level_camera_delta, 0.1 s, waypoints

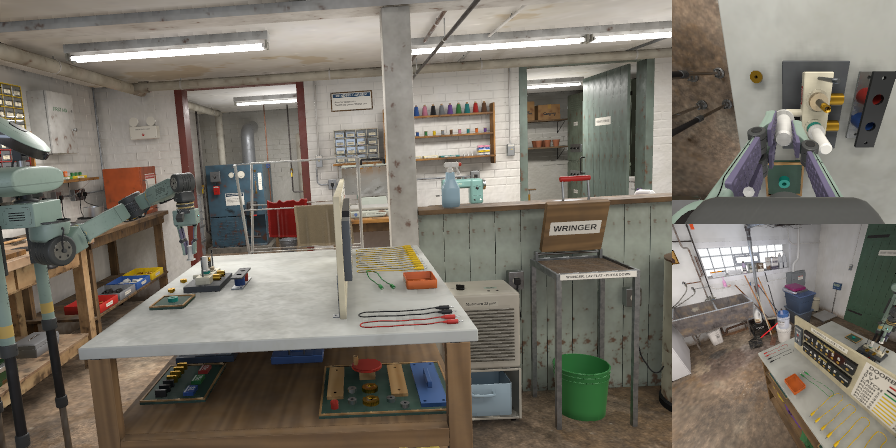R -557 317 1896, 1 100 1, 100 -1 -3, 18. Base. Camera 1316, -1 13 99, 100 6 0

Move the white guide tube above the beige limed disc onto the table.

R459566490499499501495
